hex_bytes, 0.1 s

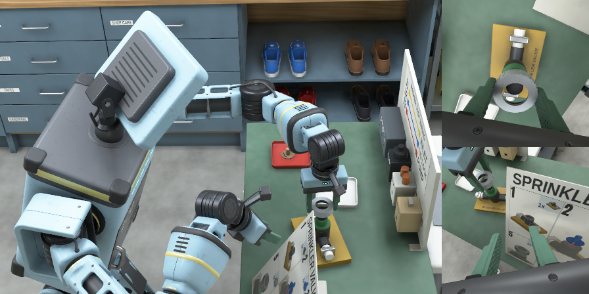R 45 1242 1144, 54 77 35, 53 1 -85, 42. L 193 1355 1332, -1 100 1, -100 -1 -9, 58. Base. Camera 1501, -3 65 76, 100 5 0

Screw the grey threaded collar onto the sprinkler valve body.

8008008008008008009F48057FF873800800800901800800800
